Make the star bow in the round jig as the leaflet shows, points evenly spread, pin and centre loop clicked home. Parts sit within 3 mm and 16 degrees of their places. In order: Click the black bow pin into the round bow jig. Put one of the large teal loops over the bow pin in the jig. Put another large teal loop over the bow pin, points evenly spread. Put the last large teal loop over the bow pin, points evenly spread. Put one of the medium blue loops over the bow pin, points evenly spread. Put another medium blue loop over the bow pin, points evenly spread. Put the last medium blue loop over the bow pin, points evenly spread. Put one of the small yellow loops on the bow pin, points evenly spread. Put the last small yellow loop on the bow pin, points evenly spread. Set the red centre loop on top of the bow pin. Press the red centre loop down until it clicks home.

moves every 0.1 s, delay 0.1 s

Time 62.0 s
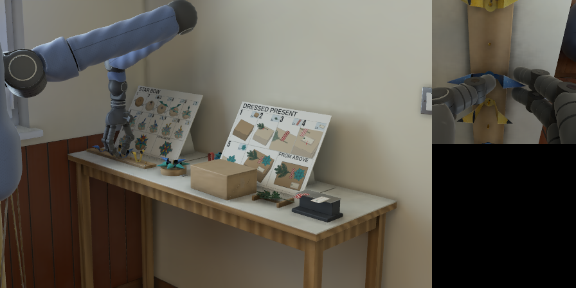C512 R396648886499600499428499430019t500479677i515520678m485520678e462510817

Rt500506500i500495500m500495500
Rt500505500i500495500m500495500
Rt500505500i500495500m500495500
Rt500505500i500495500m500495500
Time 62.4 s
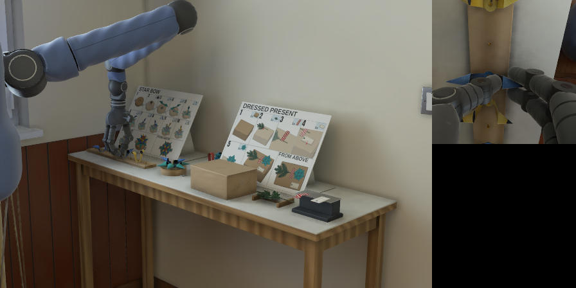C512 R396648886499600499428499430007t500485677i515515678m485515678e462510817

Rt500501500i500495500m500495500
Ri500494500m500494500
Rt500503499i500499499m500499499
R499496499
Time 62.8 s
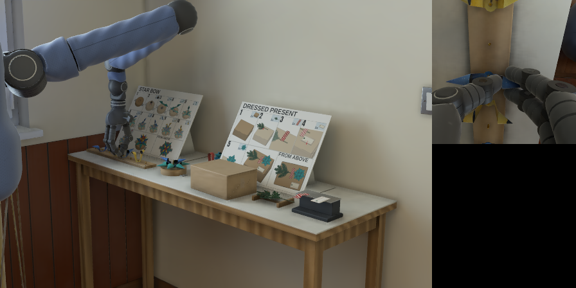C512 R396648886499600499428499430001t500487677i515510679m485510679e462510817

R499491499i500500499
R499482499
R499473499
R502470496e508502484
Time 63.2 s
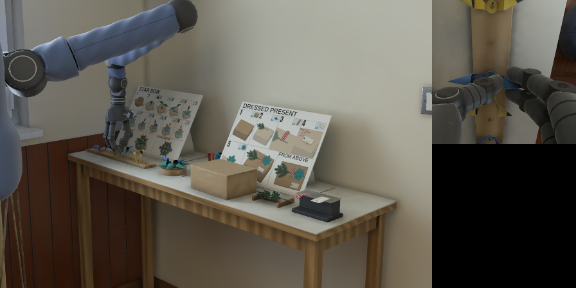C512 R396643887499600499428499430001t500489677i515512678m485512678e462508815

R508474491e514514478
R512478488e513511475
R514481486e504492477
R516487484499500500500e499477477
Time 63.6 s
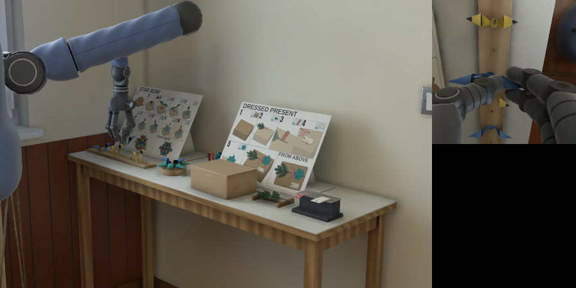C512 R400632883498600500428499430001t500489677i515512678m485512678e466511806

R518493481e496471476
R520497480e493468476
R521498479e488464478
R525497476e486460475
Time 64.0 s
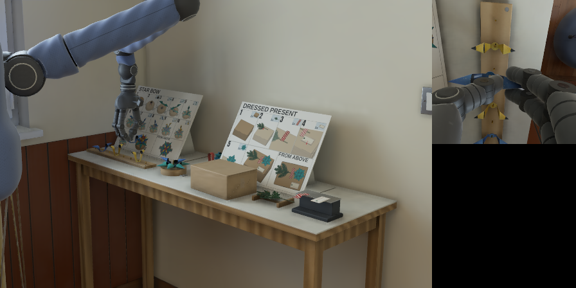C512 R409630875498600499428498430001t500489677i515512678m485512678e464498795

R530497472e490469468
R534497468e495480462
R540499463e495482457
R544499459
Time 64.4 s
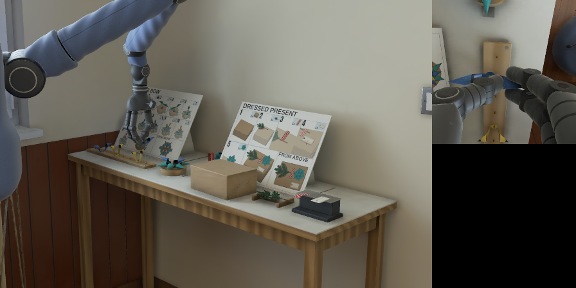C512 R421629865499600499428498430001t500489677i515512678m485512678e460483781

R543498459500499499500
R540498462
R535498467
R529499473
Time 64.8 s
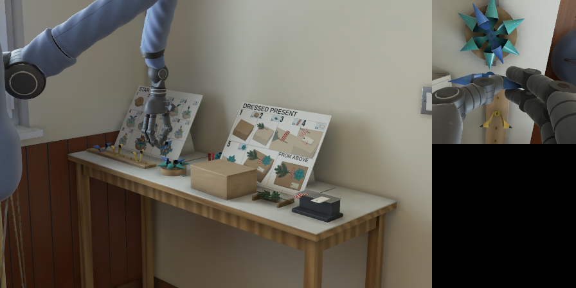C512 R442629846499600499429498430001t500489677i515512678m485512678e456475762

R522504480e503505483
R515508486e507511490
R507510492500499500500
R502508497
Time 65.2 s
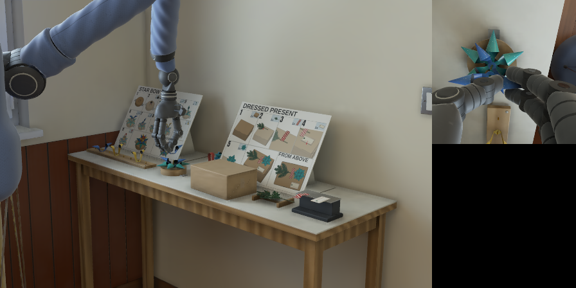C512 R451632838499600499429498430001t500489677i515512678m485512678e455475753

R499504499
hold
hold
hold
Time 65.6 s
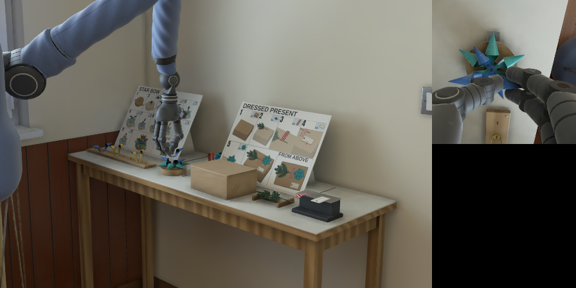C512 R451634837499600499430498429001t500489677i515512678m485512678e456476753

R499499500501500498500
R499500500502500497500
R498502499502500497500
R498504499502500497500
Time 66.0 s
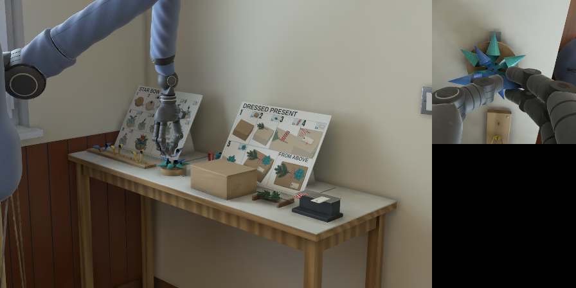C512 R451635838501600501430501429001t500489677i515512678m485512678e456476753

R499506500502500498500
R499507500
R499509499
R499510499
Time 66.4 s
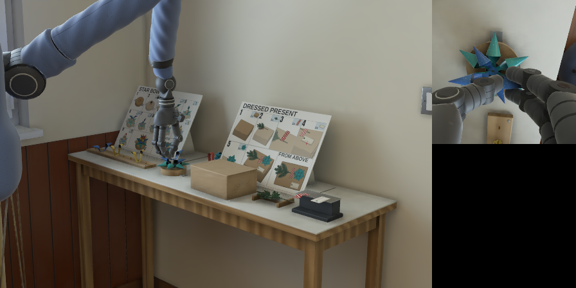C512 R451637838504600503430504429001t500489677i515512678m485512678e457478754

R499507499
R499504499
hold
hold
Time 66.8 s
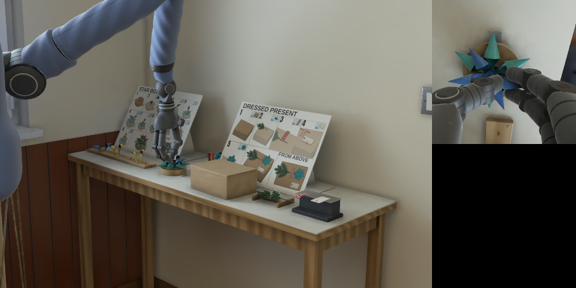C512 R451642838503600503430504429001t500489677i515512678m485512678e458480755

hold
R498499499t500500499i500500499
R497499498t500495500i500504500m500504500
R497498498t500490500i500509500m500509500
R497496497t500489500i500510500m500510500
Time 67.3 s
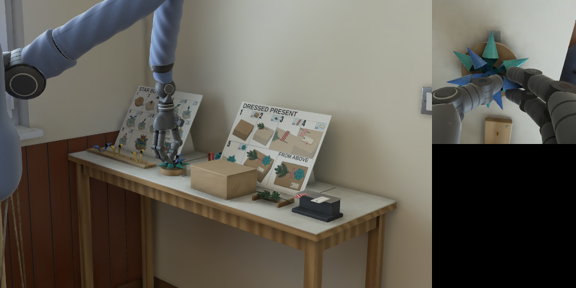C512 R451642837504600503430504429006t500486677i515514678m485514678e459480755

R498493498
R499489499t500495500
R498483500t500498500
R496480502
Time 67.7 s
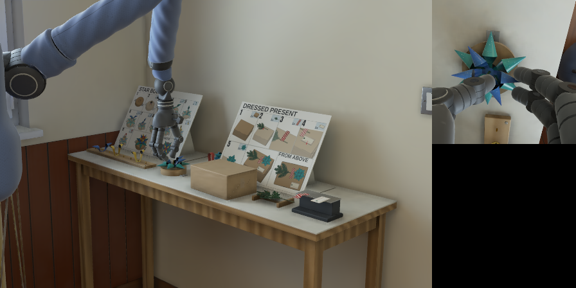C512 R450638837504600503430504429024t500476677i515522678m485522678e457478754

R487483511
R477490521
R470496529
R465499535
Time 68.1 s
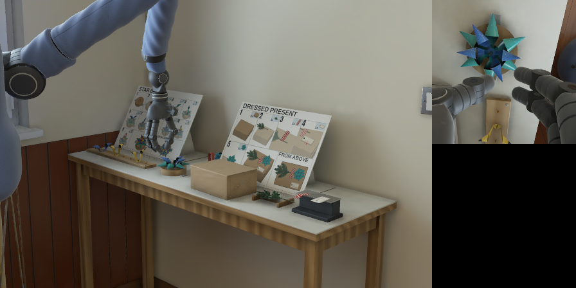C512 R443632843504600503430505429025t500476677i515523678m485522678e456476756

R459500539499500501500
R456500540
R458500539
R461499537500501501500
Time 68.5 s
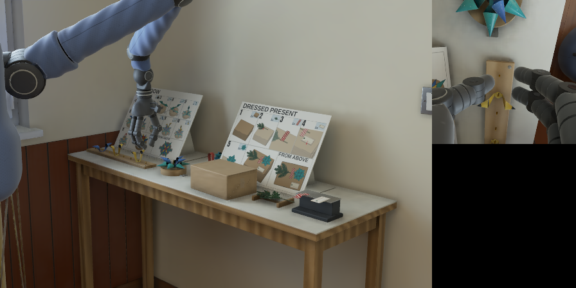C512 R425633861503600502430503429025t500476677i515523678m485522678e462486774

R467499531
R473499524
R477499519500500501500
R479498518e505526524
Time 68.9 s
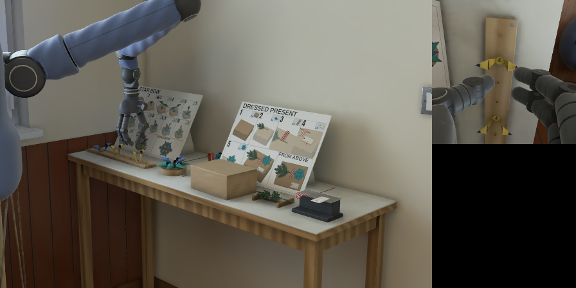C512 R412633874502600501429502430025t500476677i515523678m485522678e465498791

R479498519e503524525
R480499519e498513525
R480499518500500500500
R480499518500500501500e488493526
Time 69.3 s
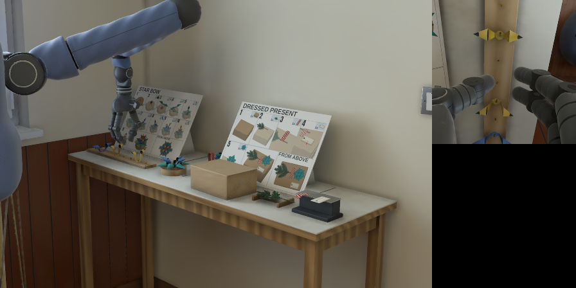C512 R404633882502600501429502430025t500476677i515523678m485522678e465505803

R480498518500500501500e481479526
R478498519e476475529
R474498523500500501500e476482533
R473498526e478489533
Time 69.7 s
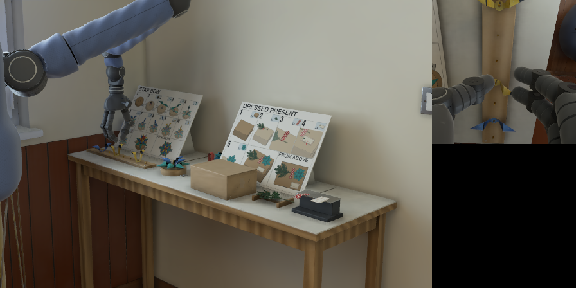C512 R394634891501600499429501430025t500476677i515523678m485522678e456495816

R471499528
R466499532500500502500
R464499534
R466500531
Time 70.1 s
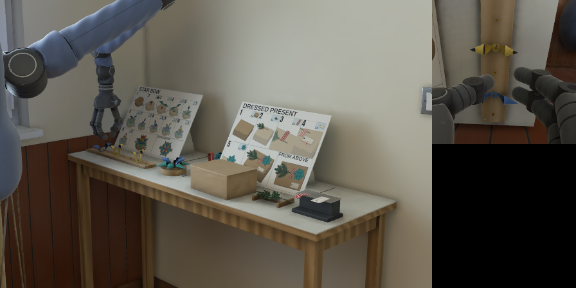C512 R380634905500600498429499430025t500476677i515523678m485522678e442489833

R473504524
R483510515501501501500
R491514508
R497513502
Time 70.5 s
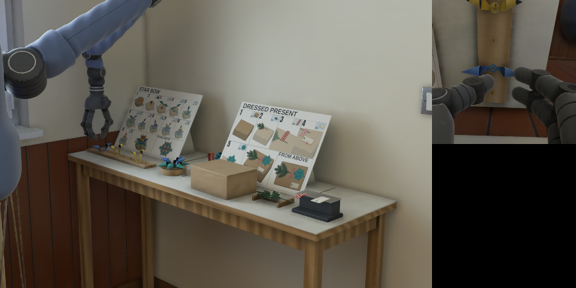C512 R370637914500600498428499430025t500476677i515523678m485522678e431488847

R499508500
R499502499
hold
hold
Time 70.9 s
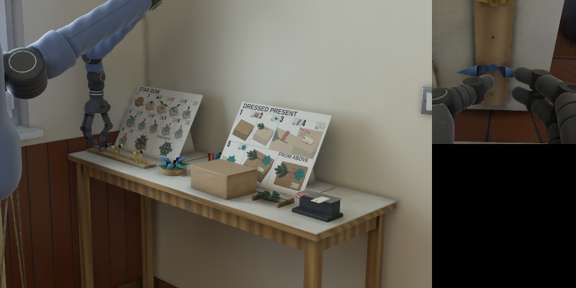C512 R369641915499600499428498431025t500476677i515523678m485522678e430490850

R500499499
hold
hold
R500500498
R500501497
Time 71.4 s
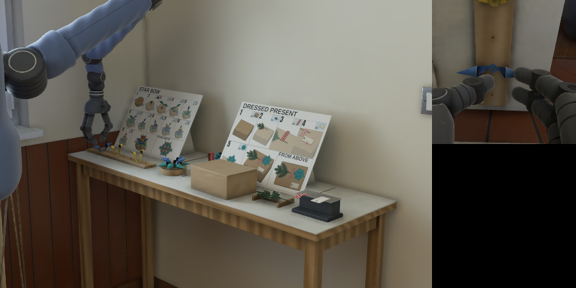C512 R369642915499600499428498431025t500476677i515523678m485522678e430490850

R500505496
R500508496
R500509497
R499508498
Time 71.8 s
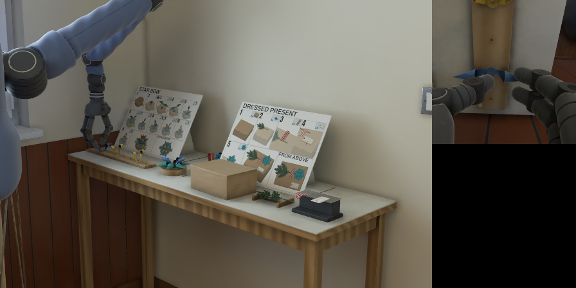C512 R370644914499600499428499431025t500476677i515523678m485522678e430492850

R499506499500500500500
R499503499
hold
hold
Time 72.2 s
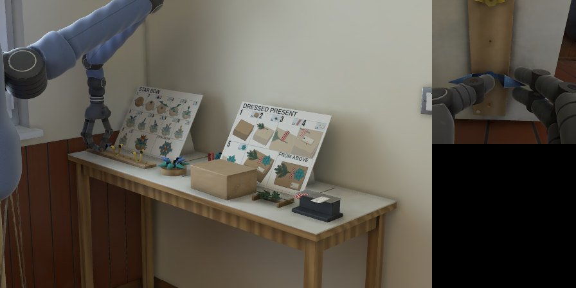C512 R370648914499600499428498431025t500476677i515523678m485522678e430493852

Rt500503500i500498500m500498500
Rt500505500i500495500m500495500
Rt500505500
Rt500505500i500495500m500495500
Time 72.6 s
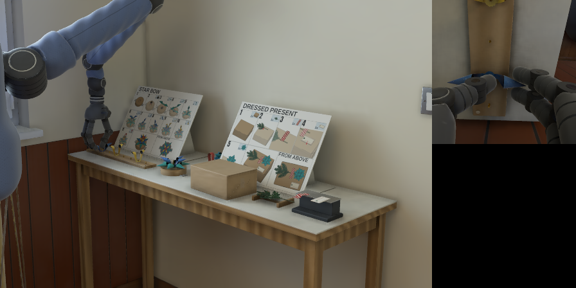C512 R370648914499600499428498431018t500479677i515520678m485520678e430493852

Rt500505500i500495500m500495500
Rt500505500i500495500m500495500
Rt500505500i500495500m500495500
Rt500505500i500495500m500495500
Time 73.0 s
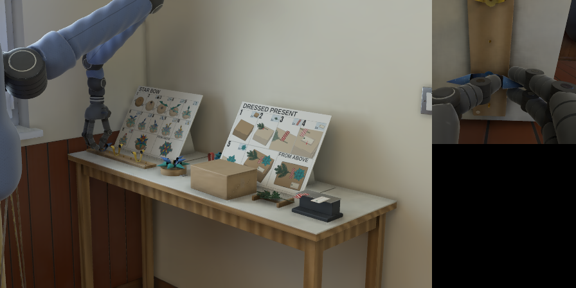C512 R370648914499600499428498431007t500485677i515514678m485514678e430493852

Rt500505500i500495500m500495500
Rt500500499i500495500m500494500
Rt500501499i500499499m500499499
R499494499t500502499
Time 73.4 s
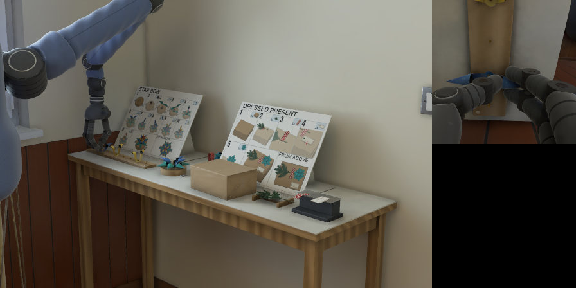C512 R370648914499600499428498431001t500487677i515510679m485510679e430493852

R499488499
R499479499
R500471498
R508466491
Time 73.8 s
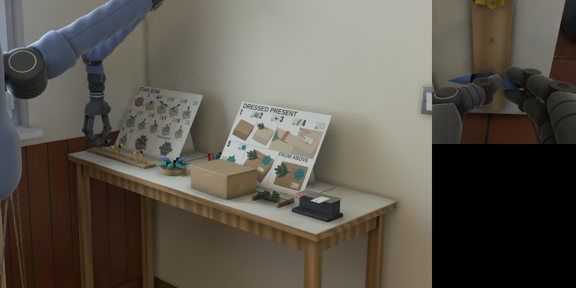C512 R370643914499600499428498431001t500488677i515512678m485511678e430491850

R518465483
R528475473500498500500
R536488466499495500500
R538496465499493499500
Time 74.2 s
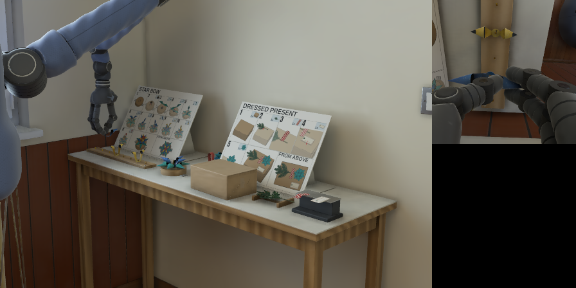C512 R379629905498600499430498429001t500488677i515512678m485511678e439487835

R534499468500491499500e531516463
R532499470500490499500e529518463
R530499471499490499500e524514465
R529499472499490499500e511496469
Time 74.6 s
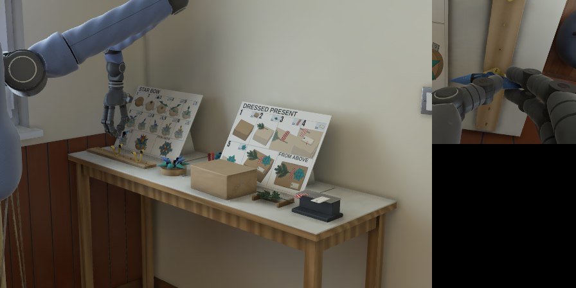C512 R395629892498600499440498420001t500488677i515512678m485511678e454493817

R529499472499489499500e497474472
R531498470499487499500e486458473
R535498466500485499500e483457470
R540498463500484499500e492470463
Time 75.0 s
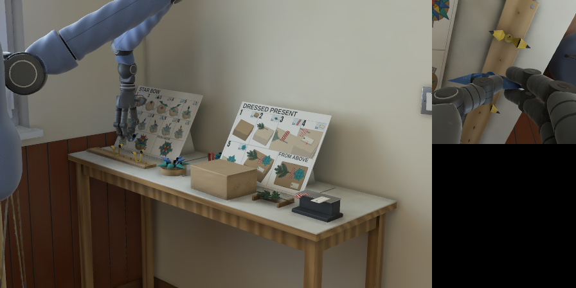C512 R408629879499600498456498410001t500488677i515512678m485511678e454484803

R544498460500482500500e499482458
R547499457500480500500e499484457
R546499457500480499500e496484460
R545498458500481499500e493485464
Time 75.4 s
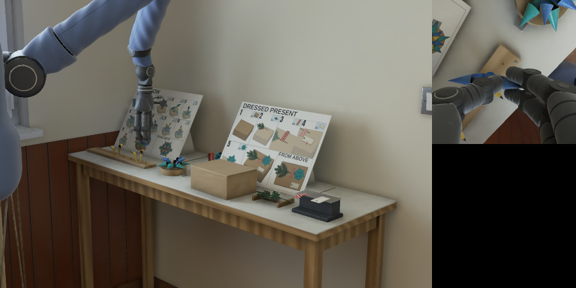C512 R428629862499600499483498402001t500488677i515512678m485511678e452472784

R543498459500481499500e492485468
R540498462500482499500e493489473
R535498467500484499500e499498474
R529499472499486500500e501501479
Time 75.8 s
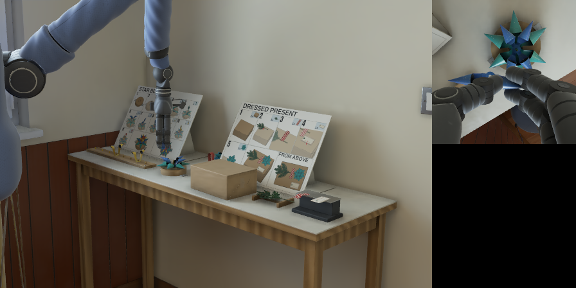C512 R447629845500600499511499401001t500488677i515512678m485511678e448465768

R522504479499489500500
R516508485500492499500
R508509492
R502508497500499499500
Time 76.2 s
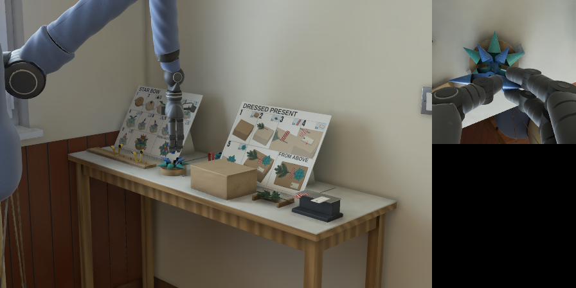C512 R456631837500600498525499403001t500488677i515512678m485511678e448465760

R499504499
hold
hold
R499499499
hold
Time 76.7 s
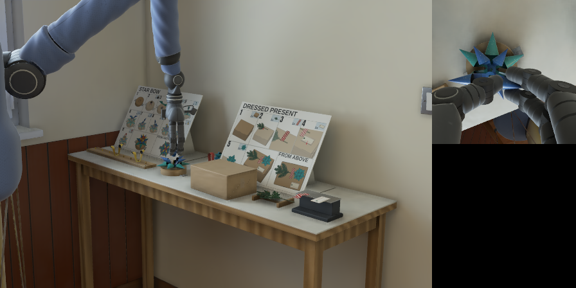C512 R457634836500600498526498403001t500488677i515512678m485511678e449466761

hold
R499499500
R499499500
hold
hold
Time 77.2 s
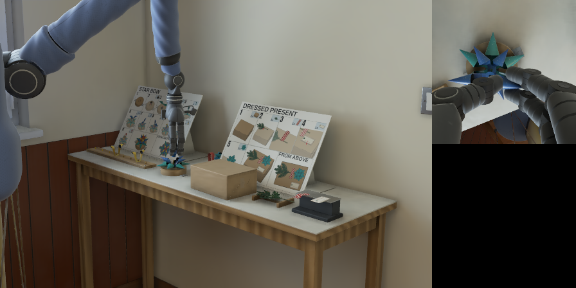C512 R457634836500600498526498403001t500488677i515512678m485511678e449466762

R499499499502499499500
R499500498504499499500
R498502497505500498500
R498504497505500498500
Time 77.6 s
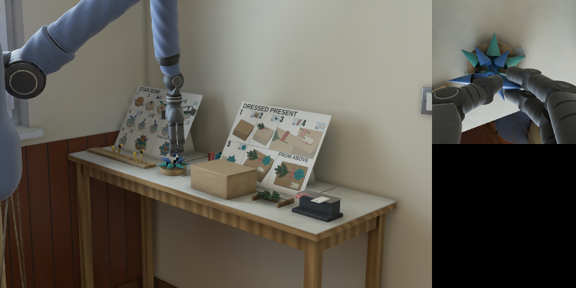C512 R457635836502600502527501404001t500488677i515512678m485511678e449466760

R498505499
R500507499
R500509500
R499510500
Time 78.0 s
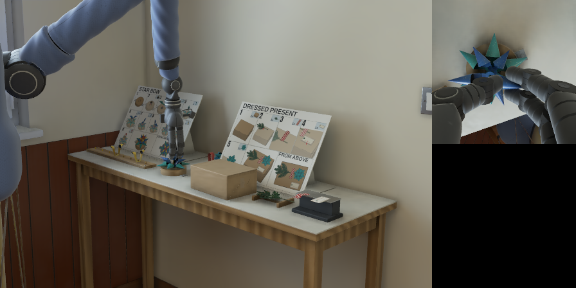C512 R457638836503600505527504404001t500488677i515512678m485511678e451468758

R498508499
R499504499
hold
R499499499
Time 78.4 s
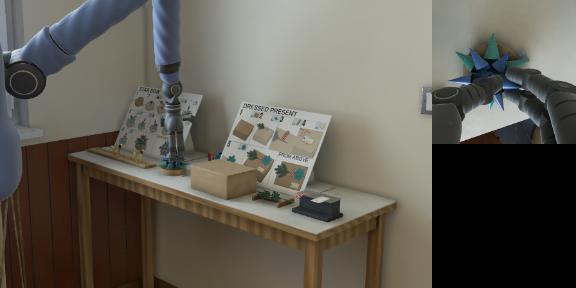C512 R457642836503600505527504404001t500488677i515512678m485511678e453471759

hold
hold
R500499498
R500498497t500499500i500501500m500501500
R500497496t500496500i500503500m500503500
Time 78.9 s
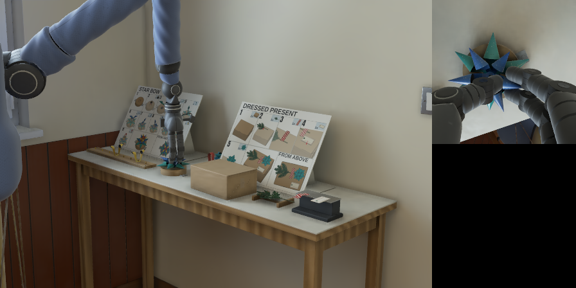C512 R457642836503600505527504404001t500488677i515512678m485511678e453471759

R500496496t500494500i500505500m500505500
R500494497t500495500m500505500
R499492499m500503500
R499487499
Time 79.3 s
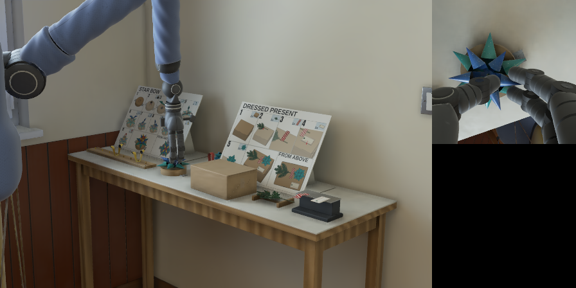C512 R457641835503600505527504404011t500483677i515516678m485516678e452470758

R498483500
R492483505500503500500
R485486512500507500500
R477492519499513501500
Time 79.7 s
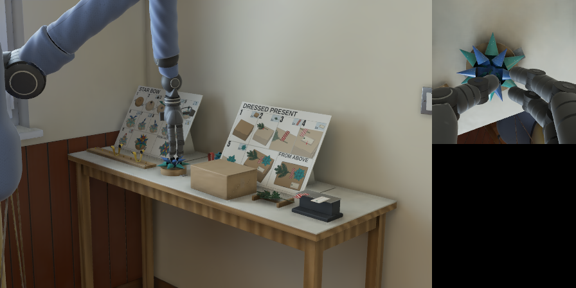C512 R456635836503600505525504403013t500482677i515517678m485517678e449466756

R471497524498518502500
R466500528497523502500
R462500530497526502500
R461500532498528502500
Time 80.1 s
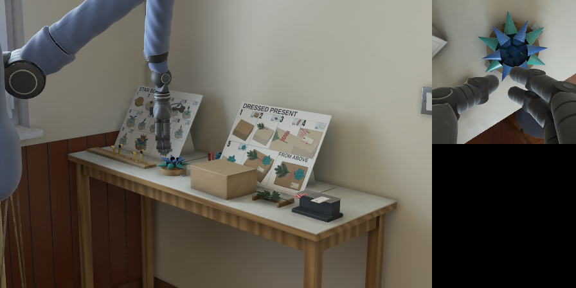C512 R444633846502600502499502400013t500482677i515517678m485517678e452470765

R460500532498529502500
R463500530497528502500
R467499526498527502500
R472499522498525502500e508521526
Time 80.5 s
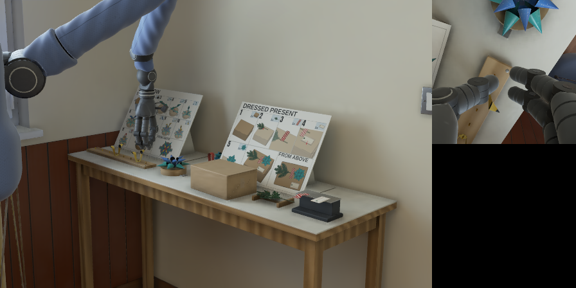C512 R427634860500600498457498410013t500482677i515517678m485517678e457479780

R476500518498521502500
R481503514499515501500
R487507510500509501500
R493508505500504501500
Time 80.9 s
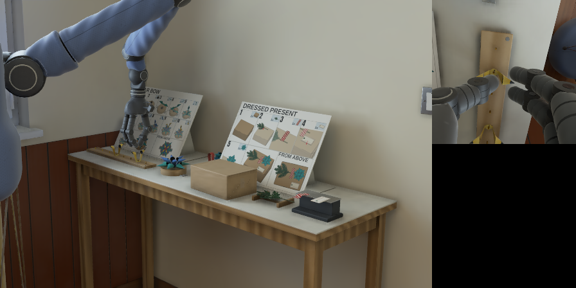C512 R417634868497600496433494426013t500482677i515517678m485517678e460487790

R497506500
R498502499
R499499499501500500500
hold
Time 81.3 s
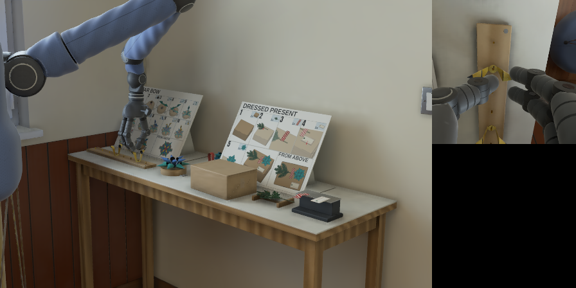C512 R415638870496600495428494430013t500482677i515517678m485517678e461491793

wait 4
R499498499
hold
hold
hold
R499502499
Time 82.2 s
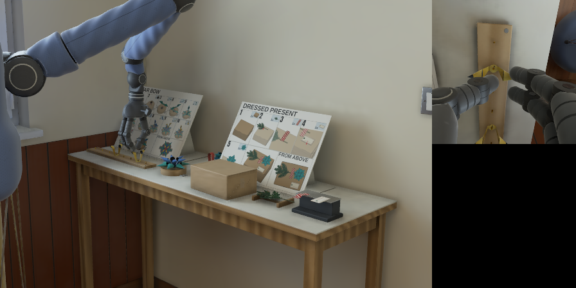C512 R415638870496600496428494430013t500482677i515517678m485517678e461491793

R499506499500501500500
R499509499
R499511499
R499509498
